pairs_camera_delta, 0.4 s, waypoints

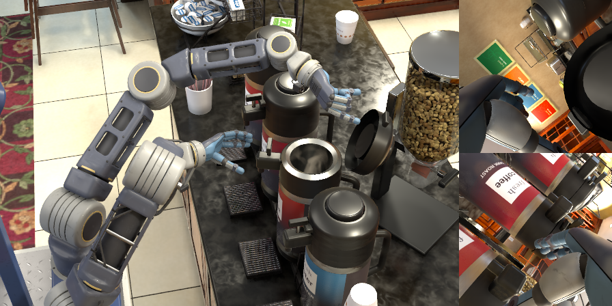R 35 8 1793, 96 29 5, 17 -69 70, 81, tips 13 -11 103, 18 88 105, 3 90 105, -11 90 102. L 287 -106 1627, 96 26 7, 14 -70 70, 61, tips 13 10 103, 13 -89 104, 5 -37 62, -8 -33 55. Camera 1614, -2 -72 -70

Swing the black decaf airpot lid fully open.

R: position x=-39 y=-12 z=-2 rotation rx=+0.2 ry=+0.1 rz=+0.5 thumb thumb_x=+0 thumb_y=+0 thumb_z=+0 index index_x=+0 index_y=+1 index_z=+0 middle middle_x=+0 middle_y=+0 middle_z=+0 ring ring_x=+0 ring_y=+0 ring_z=+0 | L: position x=-54 y=-23 z=-12 rotation rx=+0.0 ry=-0.3 rz=+0.4 grip=-1 thumb thumb_x=+0 thumb_y=+0 thumb_z=+0 index index_x=+0 index_y=+0 index_z=+1 middle middle_x=+0 middle_y=+0 middle_z=+0 ring ring_x=+0 ring_y=+0 ring_z=+0
